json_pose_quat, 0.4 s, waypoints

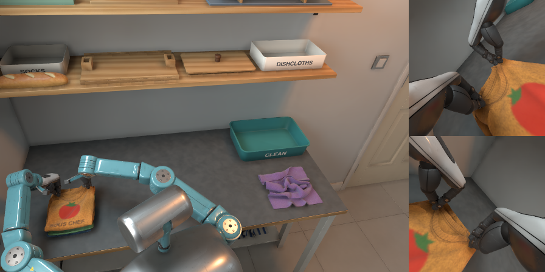R 699 84 898, -5 4 -100, 99 -16 -5, 0, tips 14 39 124, 22 49 125, 4 46 125. L 732 203 883, -6 -6 -100, -68 73 0, 0, tips 12 -48 122, 21 -44 123, 1 -52 127. Base. Camera -271 250 1950, 59 -49 -64, -59 -81 7
{"right": {"position": [0.699, 0.084, 0.898], "rotation": [0.030, -0.762, -0.646, 0.004], "gripper": 0.000, "thumb": [0.014, 0.039, 0.124], "index": [0.022, 0.049, 0.125], "middle": [0.004, 0.046, 0.125]}, "left": {"position": [0.732, 0.203, 0.883], "rotation": [0.037, 0.366, -0.930, 0.016], "gripper": 0.000, "thumb": [0.012, -0.048, 0.122], "index": [0.021, -0.044, 0.123], "middle": [0.001, -0.052, 0.127]}, "base": [0.000, 0.000, 0.000]}

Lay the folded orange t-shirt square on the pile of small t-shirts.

{"right": {"thumb": [0.020, 0.074, 0.106], "index": [0.018, 0.025, 0.112], "middle": [0.005, 0.035, 0.119]}, "left": {"position": [0.736, 0.200, 0.898], "thumb": [0.020, -0.077, 0.106], "index": [0.018, -0.025, 0.113], "middle": [0.005, -0.038, 0.119]}}
